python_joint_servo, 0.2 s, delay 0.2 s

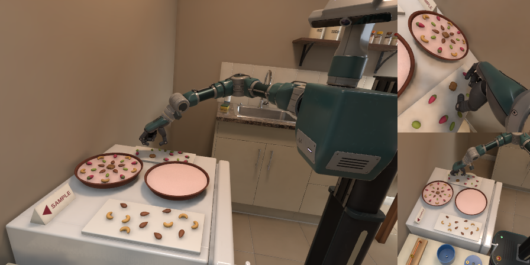R joints 95 55 -110 92 75 -40 26, 627 -221 60, 0 -2 -100, 94 34 -1, 27, tips 16 16 108, 16 73 108, 6 44 75, -10 40 66, -21 39 60. Torso joints 685. Base. Camera 369 580 432, 8 -94 -33, -99 -11 9
arm.servo_j([1.656, 0.954, -1.919, 1.607, 1.315, -0.694, 0.450])
arm.gripper.move(0.027)
arm.move_thumb(0.016, 0.016, 0.108)
arm.move_index(0.016, 0.073, 0.108)
arm.move_middle(0.006, 0.044, 0.075)
arm.move_ring(-0.010, 0.040, 0.066)
arm.move_little(-0.021, 0.039, 0.060)
torso.move(0.685)
base.move(0.000, 0.000, 0.000)

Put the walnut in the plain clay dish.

arm.servo_j([1.637, 0.930, -1.968, 1.577, 1.293, -0.630, 0.475])
arm.gripper.move(0.024)
arm.move_thumb(0.017, 0.018, 0.107)
arm.move_index(0.016, 0.072, 0.108)
arm.move_middle(0.007, 0.044, 0.075)
arm.move_ring(-0.011, 0.040, 0.066)
arm.move_little(-0.020, 0.039, 0.060)
torso.move(0.682)
